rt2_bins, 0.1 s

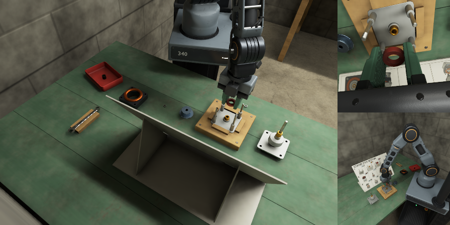R 400 134 922, 0 0 -100, 42 91 0, 29. Base. Camera 967 16 1465, -66 -10 -74, -16 99 1

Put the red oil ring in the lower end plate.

0 128 128 117 128 128 128 198 128 128 128
